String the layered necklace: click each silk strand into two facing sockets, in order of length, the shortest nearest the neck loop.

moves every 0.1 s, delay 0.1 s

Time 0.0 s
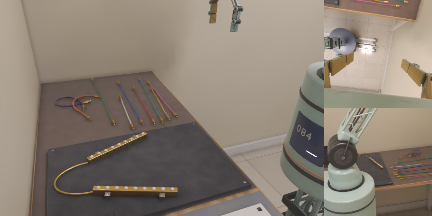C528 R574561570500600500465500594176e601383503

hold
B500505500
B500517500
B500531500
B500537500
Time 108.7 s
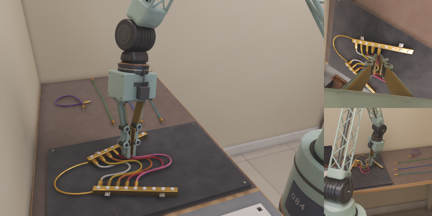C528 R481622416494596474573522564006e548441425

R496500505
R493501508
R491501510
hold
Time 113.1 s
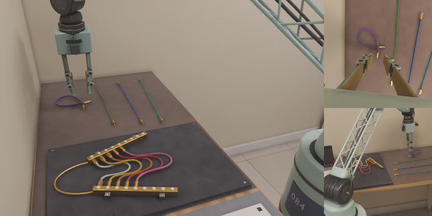C528 R424608495497600509595500531045e524469450

hold
hold
R499507500503500501479
R499515501505500502500
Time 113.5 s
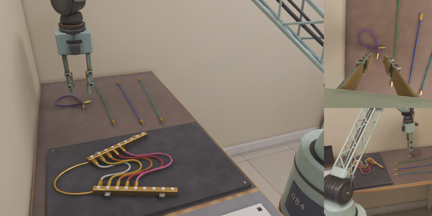C528 R424609495496599511595500531045e524469449

R499526501509500502500
R499530502511500503500
R499527501509500503500
R499519502506500502500
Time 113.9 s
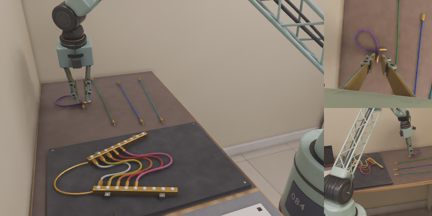C528 R423620496493597522595500531024e521470446

R499514503
R499514503
R500509502
hold
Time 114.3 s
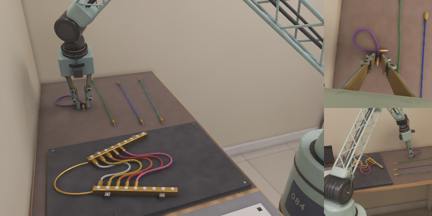C528 R423625497492597524595500531024e519473446

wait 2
R500501500500500500490
R500501500500500500490
R500501500500500500490
hold
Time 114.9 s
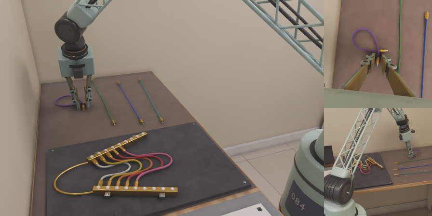C528 R423625497492597524595500531018e519473446

R500500500500500500486
hold
hold
hold
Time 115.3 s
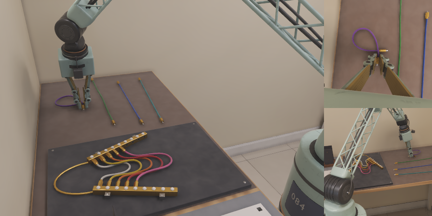C528 R423625497492597524595500531011e519473446

R500498500
R500492500
R500483499
R499468495500501501500
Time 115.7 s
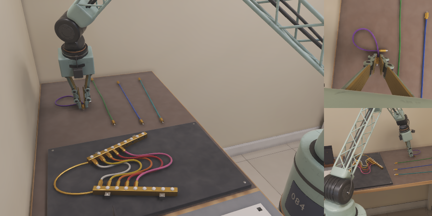C528 R423623497492597525595500531011e521471446

R499455491499502501500
R500446486499502501500
R500446483499502501500
R500447480
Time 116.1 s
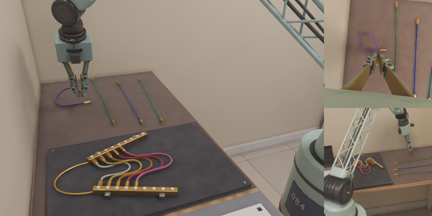C528 R423605493490597524596502529011e529461441

R501446478499502500500
R503448476499503500500
R505449475498503501500
R507450472498502501500
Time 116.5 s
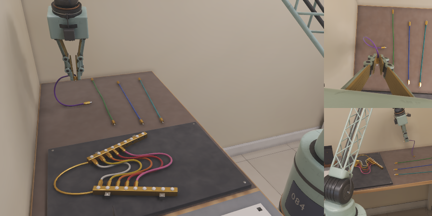C528 R424583484489597524596504526011e537451434

R509452470498502501500
R512456466499503501500
R515460463499504501500
R520466459498504502500
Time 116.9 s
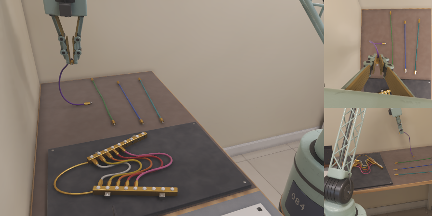C528 R428564471487596523597508523011e549440426

R523473456497503502500
R528483454497503502500
R530492453497504501500
R532502453497504501500
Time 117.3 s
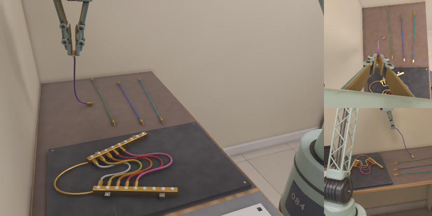C528 R439554453484596522598513518011e563430417

R533510454497504501500
R534517456497504501500
R534522458497503500500
R533526460497503500500
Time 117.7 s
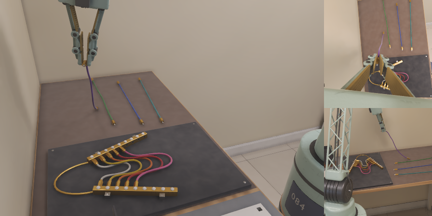C528 R452558435481596521598516512011e575424409

R532530461497503500500
R533532463497503501500
R532534465497502501500
R532535466497502500500
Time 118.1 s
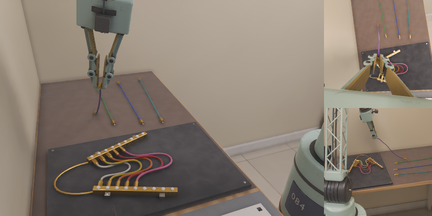C528 R464569421480596520598519508011e579422405

R531536467497502500500
R531537469497502500500
R530539470497502500500
R529540470497502500500
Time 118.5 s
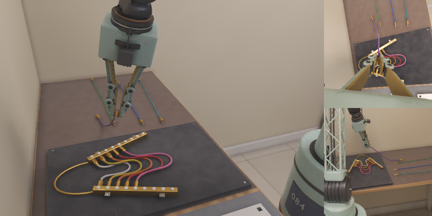C528 R479586407478596519598521504011e580422399

R529540471498502500500
R529540472498501500500
R527539474498501500500
R522535479498501500500
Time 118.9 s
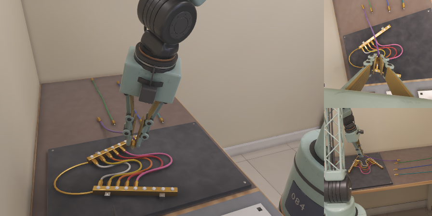C528 R491602395477596518597523501011e575425392

R516531484
R509530490498501499500
R504528494
R502520497
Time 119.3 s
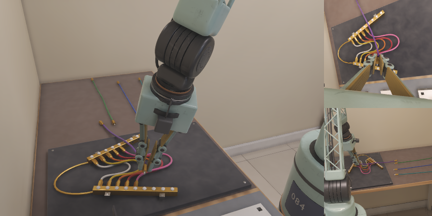C528 R497615390478596518597523500011e566429387

R501512498
hold
hold
hold
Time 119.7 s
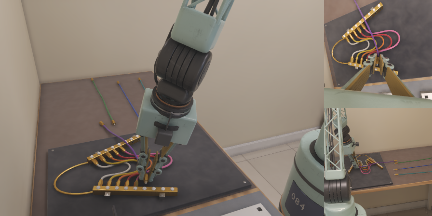C528 R497619389478596517597522499011e564431386

hold
R499503500499499500500
R499506499498499500500
R499507498
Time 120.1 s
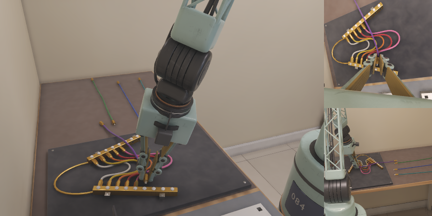C528 R497620389478596516597523500011e563431387

R499505497
R499502495
R499501494
R500500492
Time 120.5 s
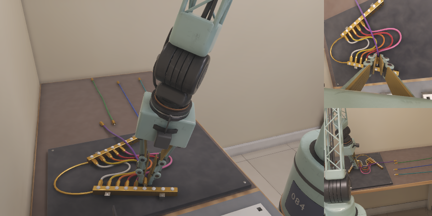C528 R496622387478596515597522500011e561432386

R500501491
R500500488
R499500487
R499500488
